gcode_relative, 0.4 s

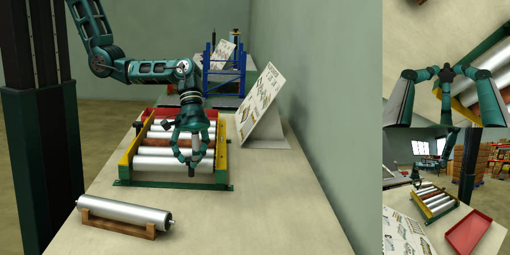R 509 23 117, 0 0 -100, -72 70 0, 31, tips 0 -24 152, 22 13 152, -19 11 152. Base. Camera 1078 -813 551, -53 78 -32, 82 57 1

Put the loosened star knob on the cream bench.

G91 G1 X0.5 Y-13.1 Z-48.9 A0.0 B0.3 C-4.7 S16.4
